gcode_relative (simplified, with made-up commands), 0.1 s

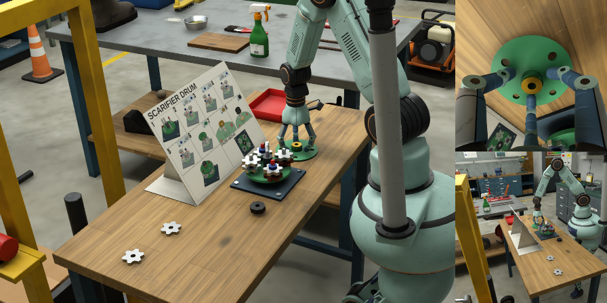R 335 -184 22, 0 0 -100, -46 89 0, 54, tips 0 -35 147, 30 18 146, -30 18 146. Base. Camera -364 1314 975, 47 -73 -50, -86 -51 -7

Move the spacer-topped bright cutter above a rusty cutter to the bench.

G91 G1 X0.0 Y0.0 Z4.9 A0.0 B0.0 C0.0 S54.2
